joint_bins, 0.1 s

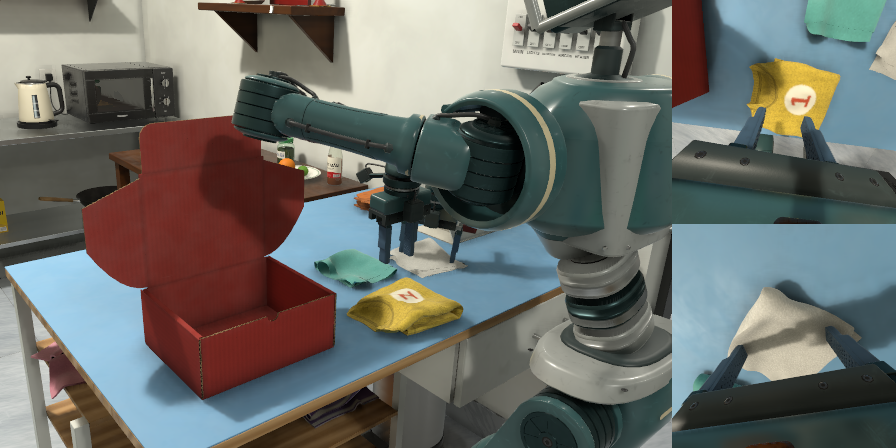R joints 71 40 -91 93 -108 73 -69, 482 -173 22, 7 5 -100, -82 -57 -9, 110. L joints 101 34 -110 128 86 -72 92, 326 91 135, 4 -3 -100, -4 -100 3, 50. Torso joints 409. Base. Camera -428 869 570, 72 -60 -33, -63 -78 3

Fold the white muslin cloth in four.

130 128 129 129 131 130 127 255 128 128 128 128 128 128 128 116 128 128 128 128
